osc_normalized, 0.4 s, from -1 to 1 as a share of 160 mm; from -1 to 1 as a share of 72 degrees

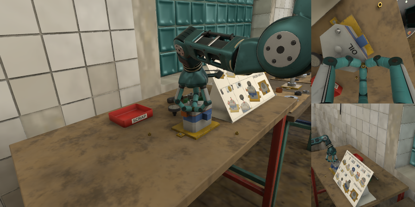R 542 -80 89, 0 1 -100, -57 82 1, 12, tips 0 -15 136, 13 7 136, -12 7 135. Base. Camera 101 353 346, 79 -51 -34, -56 -83 -8

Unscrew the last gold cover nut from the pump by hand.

[0.005, 0.001, 0.001, 0.000, 0.000, -0.683, 0.79, 0.000, -0.008, 0.000, 0.007, 0.004, -0.003, -0.011, 0.008, 0.001, 0.000, 0.000, 0.000]
